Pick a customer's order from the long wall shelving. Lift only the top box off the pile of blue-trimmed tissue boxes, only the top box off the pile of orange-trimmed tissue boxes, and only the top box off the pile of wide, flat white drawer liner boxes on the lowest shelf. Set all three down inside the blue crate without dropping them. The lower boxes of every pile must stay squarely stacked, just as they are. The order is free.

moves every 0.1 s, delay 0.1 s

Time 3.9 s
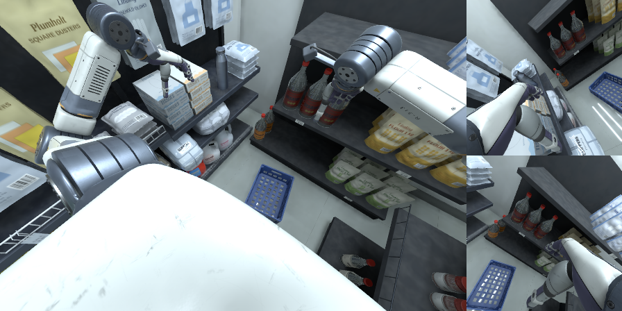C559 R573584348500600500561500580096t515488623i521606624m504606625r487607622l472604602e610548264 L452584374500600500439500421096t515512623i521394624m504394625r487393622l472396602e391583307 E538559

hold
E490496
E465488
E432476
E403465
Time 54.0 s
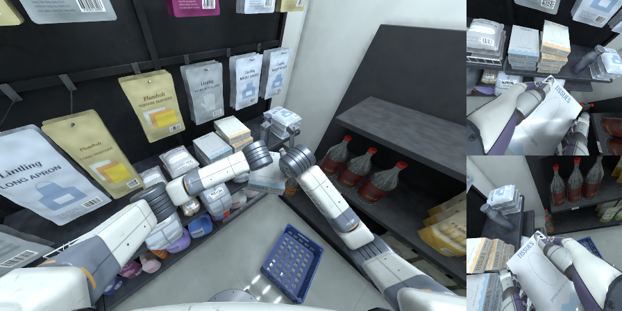C545 R538618360443565551582546533030t569587587i532628612m506638617r480630612l455610596e593618277 L535618361570565529567455441029t568412586i531373613m506362617r479371612l454391596e445601303 E500545

Rr500498501 Lm500505502r501502501 B500500487
Rl502490506 Ll503511507 B500500489
Lr500502501 B500500492
B500500494
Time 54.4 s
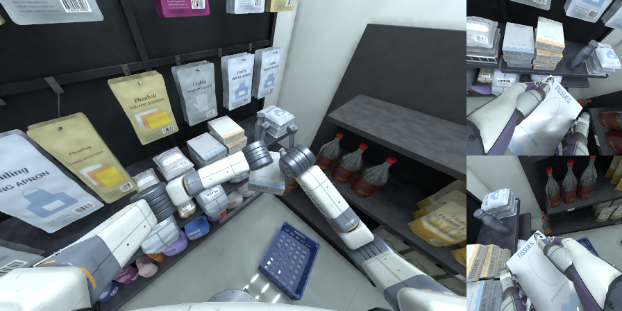C545 R538618360443565551582546533030t569587587i532628612m506638617r479629611l454610596e593618276 L535618361570565529567455441029t568412586i532373613m506363616r480371612l454391596e445601304 E500545

Li500497497r500502501
B500500498
Rl503489506 Lm499504503 B500500498
Li501497497 B500500495
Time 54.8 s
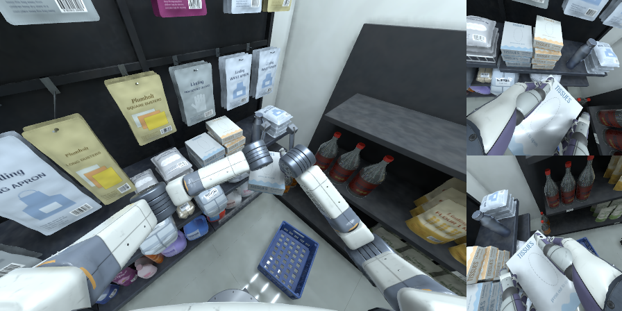C545 R538618360443565551582546533030t569587587i532628612m506637617r479629611l454610596e593618276 L535618361570565529567455441029t568412586i531374613m506363616r479371612l454391597e445601304 E500545

Li501497497r500502501 B500500493
Li501497497m500504503 B500500490
Rm500495503 Li500497496l504511506 B500500488
B500500486
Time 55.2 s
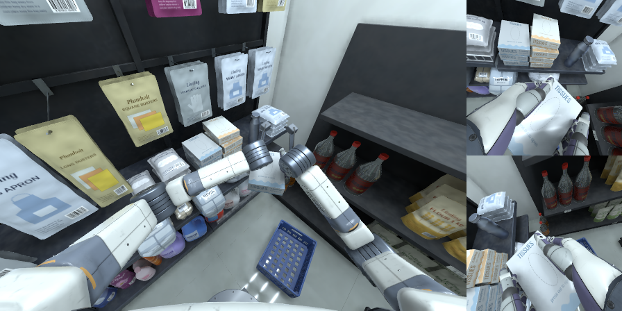C545 R538618360443565551582546533030t569587587i532628612m506637617r479629612l455609596e593618276 L535618361570565529567455441029t568412586i532374613m506363616r479371611l454391597e445601304 E500545

Rl503490507 Lr500501501 B500500485
Rr500499501 Ll503511506 B500500484
B500500483
B500500483
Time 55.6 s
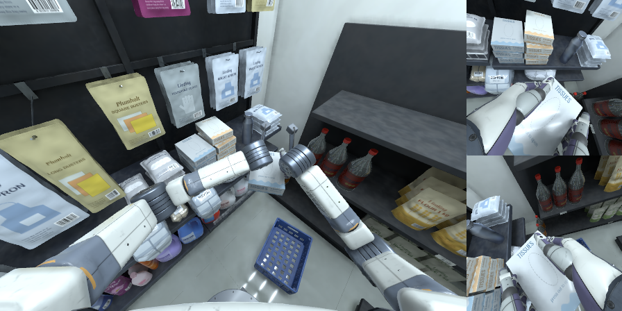C545 R538618360443565551582546534030t569587587i532628612m506637617r479629611l455610597e593618277 L535618361570565529567455441029t568412586i531374613m506363617r479371611l455391596e445601303 E500545

Lm499503503 B500500484
B500500485
Rl502489506 B500500486
B500500488
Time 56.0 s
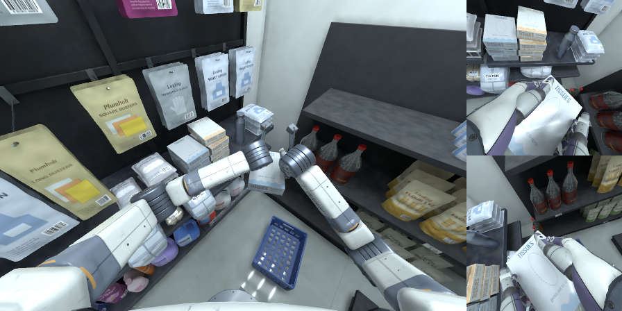C545 R538618360443565551582546533030t569587587i532628612m506637617r479629612l455610597e593618277 L535618361570565529567455441029t568412586i531374613m505362617r479371611l455391596e445601304 E500545

B500500490
Lm500504502l503511507 B500500492
B500500494
hold
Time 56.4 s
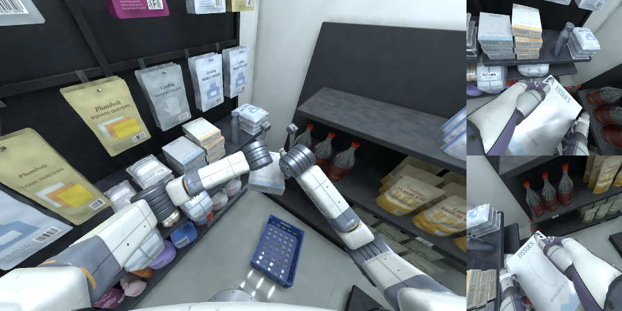C545 R538618360443565551582546533030t569587587i532628612m505637617r479629612l454609597e593618276 L535618361570565529567455441029t568412586i531374613m505362617r479371611l455390596e445601304 E500545

Rm500496503r500499500l503489506 B500500499
B500500498
Ll503512507 B500500494
Lm500504502 B500500491
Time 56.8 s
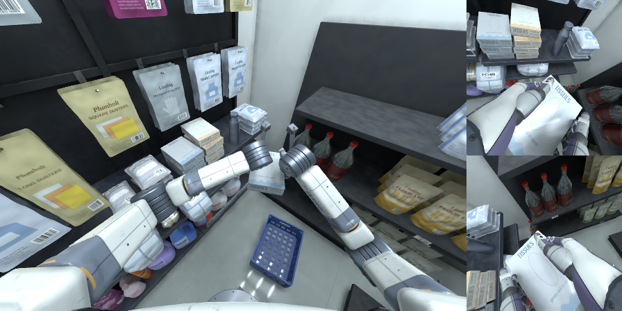C545 R538618360443565551582546534030t569587587i532628612m505637617r479629611l455609596e594618276 L535618361570565529567455441029t568412586i531374613m505362617r479371611l454390596e445601304 E500545

B500500490
B500500488
Rm501496503 Lr501501501 B500500486
B500500484
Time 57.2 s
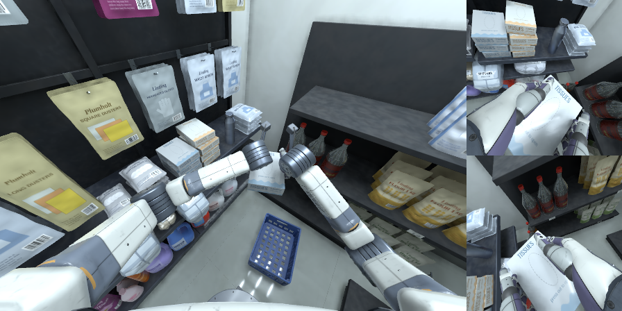C545 R538618360443565551582546534030t569587587i532628612m505637617r479629611l455609596e593618277 L535618361570565529567455441029t568412586i531374613m505363616r479371611l454390596e445601304 E500545

Rr501499501 Lm500504503 B500500483
B500500483
Rm500496502 B500500484
B500500485
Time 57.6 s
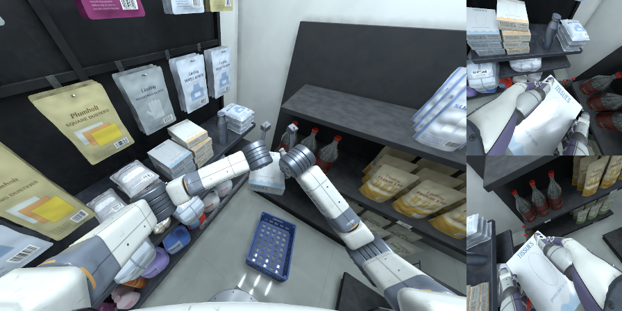C545 R538618360443565551582546534030t569587587i532628612m506637617r480629611l455609596e593618277 L535618361570565529567455441029t568412586i531374613m505362616r480370611l454390596e445601304 E500545

Ll503513507 B500500485
Rr500500501 B500500487
Rl502489507 Lr500502501 B500500489
B500500491
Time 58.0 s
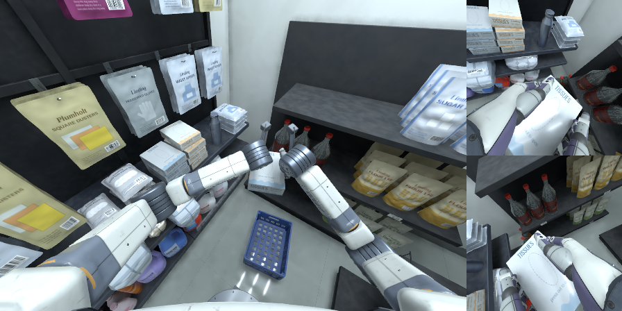C545 R538618360443565551582546534030t569587587i532628612m506637616r480630611l455609596e593618276 L535618361570565529567455441029t568412586i531374613m506363617r480371612l454391597e445601304 E500545

B500500494
B500500496
Rr500498500
Rl502488507 Lr500500501l503511506 B500500498
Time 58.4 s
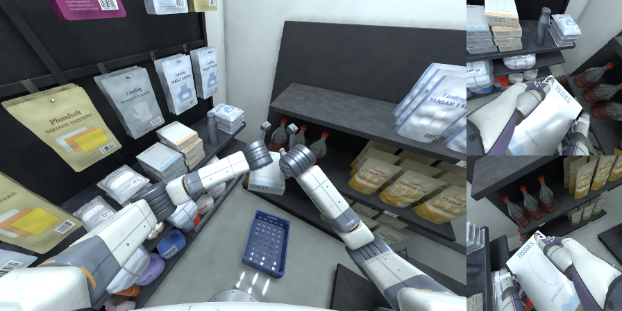C545 R538618360443565551582546534030t569587587i532628612m505638616r480630612l454610596e594618276 L535618361570565529567455441029t568412586i531374613m506363617r479371612l454392597e445601304 E500545

Lr500500501 B500500496
Lr500501500 B500500493
Rl503487507 Lm500503502r500501500 B500500490
Rm501496503 B500500488
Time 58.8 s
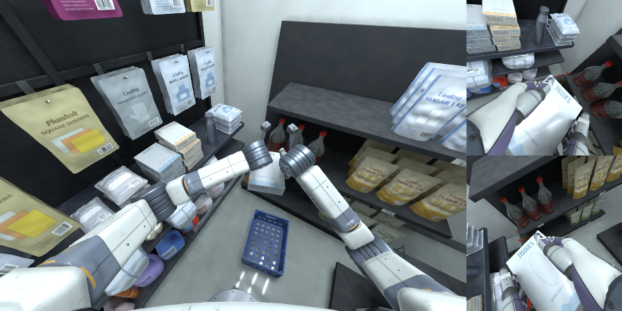C545 R538618360443565551582546534030t569587587i532628612m505638616r479629611l454610596e593618276 L535618361570565529566455441029t568412586i531374613m506363617r479371612l454391597e445601304 E500545

Rr500499501 B500500486
Rm501496503 B500500485
B500500484
Ll503511507 B500500484
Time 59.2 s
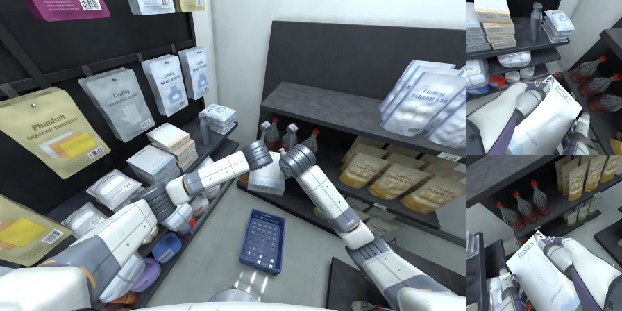C545 R538618360443565551582546534030t569587587i532628612m505637617r479629611l454609597e593618277 L535618361570565529567455441029t568412586i531374613m506363617r479371611l454391596e445601303 E500545

B500500484
Rl503489506 B500500484
Lm500503503 B500500484
B500500485
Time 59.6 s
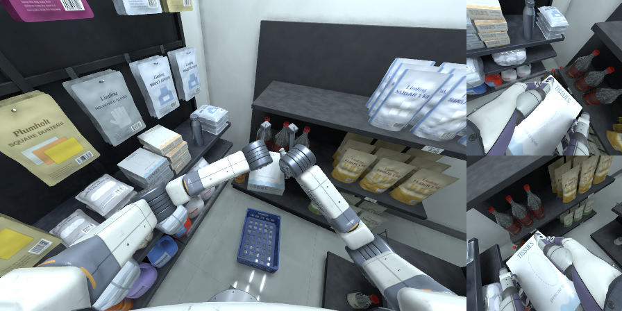C545 R538618360443565551582546534030t569587587i532628612m505637617r479629611l454609597e593618277 L535618361570565529567455441029t568412586i531374613m506362616r479370611l454390596e445601304 E500545

Rm501497502r500500501l503489506 Ll504512507 B500500487
B500500490
B500500492
Ll503513507 B500500494
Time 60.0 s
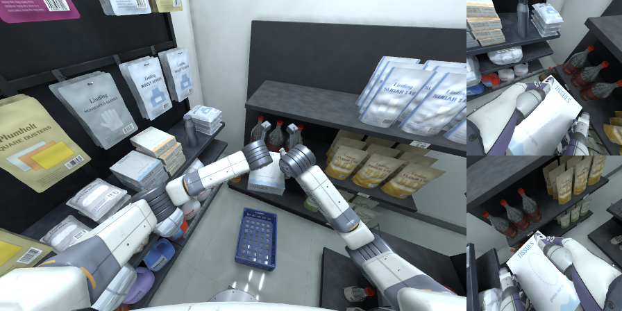C545 R538618360443565551582546534030t569587587i532628612m506638617r479630612l455609596e593618276 L535618361570565529567455441029t568412586i531374613m506362617r479370611l455390596e445601304 E500545

Lm500504502
Rr500499500 B500500498
B500500496
B500500491
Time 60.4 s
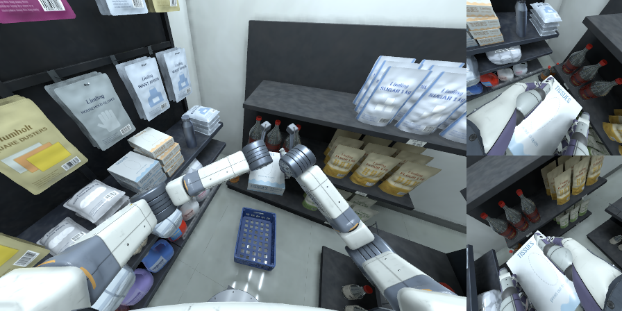C545 R538618360443565551582546534030t569587587i532628612m506638617r479630612l455609596e593618276 L535618361570565529566455441029t568412586i531374613m506363617r479371611l455391597e445601304 E500545

Ll503512507 B500500488
B500500486
Rl502489507 B500500487
Lm500503502 B500500491
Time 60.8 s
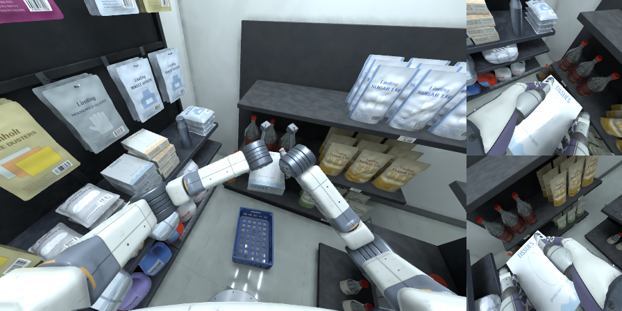C545 R538618360443565551582546534030t569587587i532628612m506638617r479630611l455609596e593618277 L535618361570565529566455441029t568412586i531374613m506363617r479371611l455391597e445601304 E500545

B500500496
Rl502488507 Ll503512507
hold
hold
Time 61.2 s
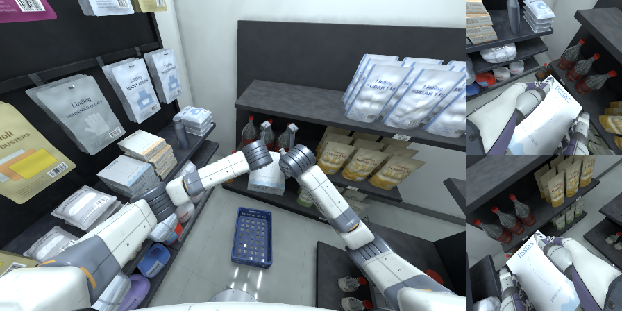C545 R538618360443565551582546534031t569587587i532628612m506638616r479630611l454610596e594618276 L535618361570565529566455441029t568412586i531374613m506363617r479371611l455391597e445601304 E500545

hold
R497500500500500501500 L504500498500500498500
R495499499501500502500m501496503 L507499497500500497500m500503501
R493499499501500503500m501496502l503488507 L508499497
Ll502511506
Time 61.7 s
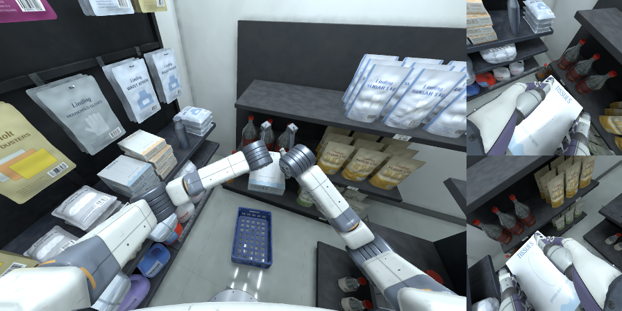C545 R539618360444565551583545534030t569587587i532628612m506637617r479629612l454609597e594618276 L535618361570565529567455441029t568412586i531374613m506363617r479371612l455391597e445601304 E500545

R493500500l503488506 Lr500499500
hold
hold
Rm500497502l502489506 L507500497m501502502r500501500
R493503500e497506499 L507502496l503512507e502506499
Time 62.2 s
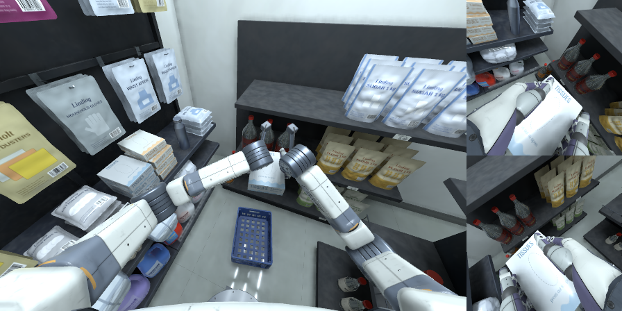C545 R539618360444565551583545534030t569587587i532628612m506637617r479629612l455609597e594618276 L535618361570565529567455441029t568412586i531374613m505363616r479370611l454391597e445601304 E500545

R493507499e497510499 L507506496e502510499
R493512500e497515499 L507511497m501503503e503514499
R494515500m500498502e496519499 L507515498l504512507e503518498
R494520500r500501500e496523499 L507519497e503522498
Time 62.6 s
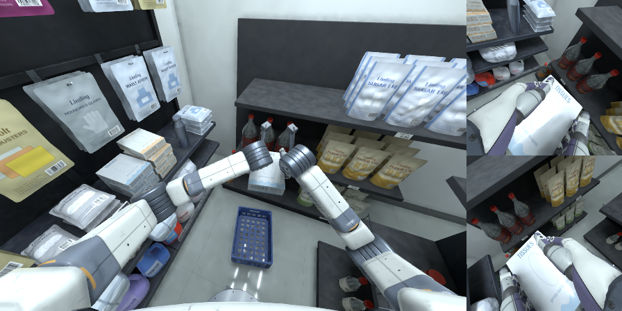C545 R538618360444565551583545534030t569587587i532628612m506637616r479629611l454609597e594617276 L535618361570565529567455441029t568412586i531374613m505362616r479370611l454391597e445600304 E500545

R493523499e497525498 L507522497e503525498
R493526500e497526497 L507525497e502526497
R493527500r500499500l503489507e497526496 L507526497e502527497
R494524500m501496503e497525498 L507523497e502525498
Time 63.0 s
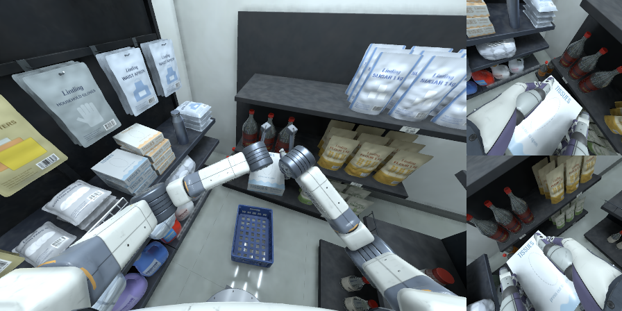C545 R538619360444565551583545534031t569587587i532628612m505638616r479630611l454609596e593617276 L536619361570565529566455440029t568412586i531374613m506362617r479370611l455390597e445600304 E500545

R494523499e497525498 L507522496m500503501e502525498
R494522499e497525499 L506522496l502512506e502525498
R493522500e497525499 L506522497e502525498
R493522500e497524499 L507522497l502512506e503525498
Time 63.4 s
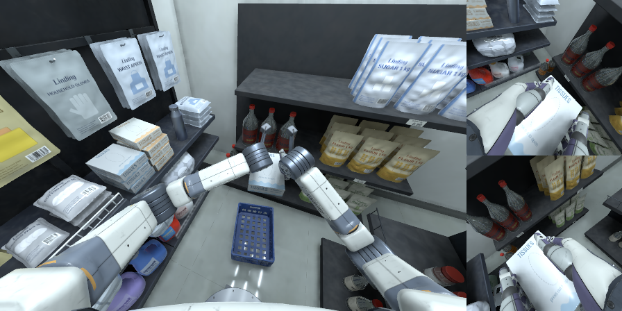C545 R539619360444565551583545534031t569587587i532628612m506638617r479630611l455610597e594617275 L536619361570565529566455440029t568412586i531374613m506363616r479370611l455391597e445600303 E500545

R493521500e497524499 L507521497m500502502e503524498
R494521499e497524499 L507520496i501497497e503523499
R494522499e497524499 L507521496i501497497l503512507e502524499
R494521500l502488507e497524499 L507521497i501497497e502524499
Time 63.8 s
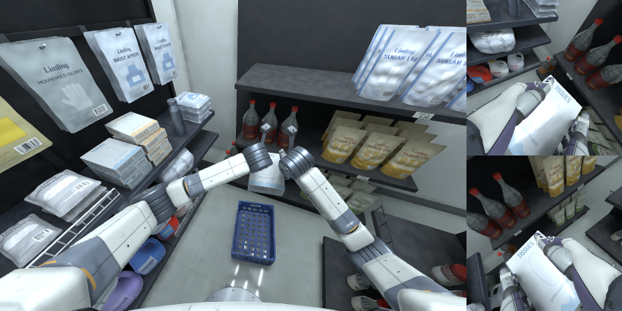C545 R538619360444565551583545534031t569587587i532628612m506638617r479630611l455610596e593617275 L536619361570565529567455440029t568412586i531374613m505362616r479370611l454391596e445600303 E500545

R493521500e497524500 L506520497m501503502e503524498
R493522500e497524499 L506521497e502524498
R493522499m501496502e497524498 L507521497e502524498
R494522499e497524498 L507522497e503524498
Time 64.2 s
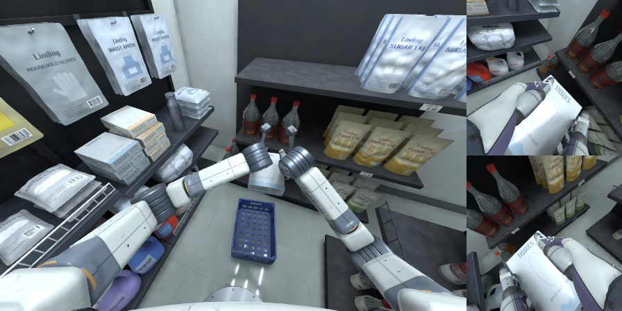C545 R538620360443565551582545534031t569587587i532628612m506638617r479630611l454609597e594617275 L536620361570565529566455440029t568412586i532374613m505362616r479370611l454391596e445600303 E500545

R494521500e497524499 L507520496r500500501l503512508e503524498
R494521500m501495503e497524500 L507520496e502524499
R493521500e497524500 L507521497e502524499
R493521500e497524500 L506521497r500501500e502524499
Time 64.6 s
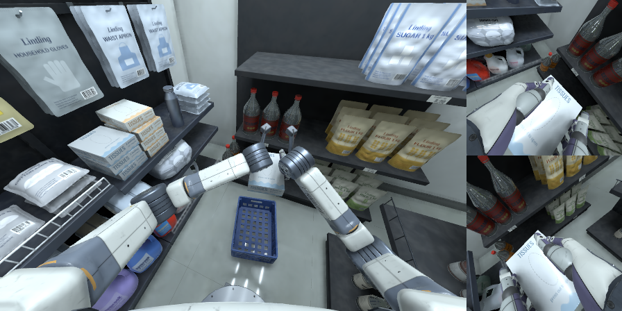C545 R539619360444565551583545534030t569587587i532628612m506637616r479630611l454609597e594617275 L536619361570565529566455440029t568412586i532374613m506362616r479370611l454390597e445600303 E500545

R493522499m500496503e497525499 L506522497l503513507e502525498
R494522499e497525498 L507522497e503525498
R494522499e497525498 L507522497l503513507e503524498
R493522500l503488506e497524499 L507521496e503524498
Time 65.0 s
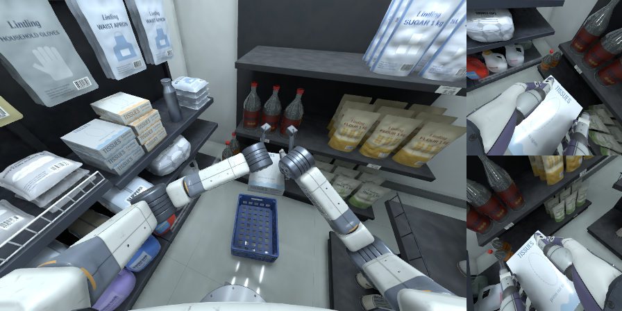C545 R539619360444565551583545534031t569587587i532628612m505638616r479630611l454609597e594617275 L536620361570565529567455440029t568412586i532374613m506363617r479371611l454391597e445600303 E500545

R493521500e497524499 L507520496e502524499
R493522500e497524499 L507520497e503524499
R494522500e497524499 L507521497e503524499
R493521500l503488507e497524499 L507520497e503524499
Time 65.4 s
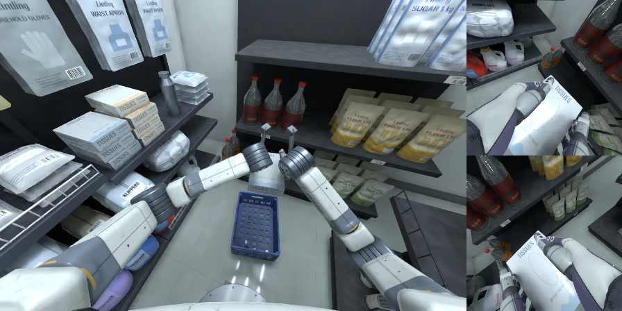C545 R538619360444565551583545534031t569587587i532628612m505638616r479630611l455609596e594617275 L536620361570565529567455441029t568412586i532374613m506363617r479370611l454391597e445600303 E500545

R493521499e497524499 L507521496e502524498
R493521499e497524499 L507520497e502524498
R493520499e497524500 L507519497e503523499
R493518500e497524502 L507517497l503513506e503523500
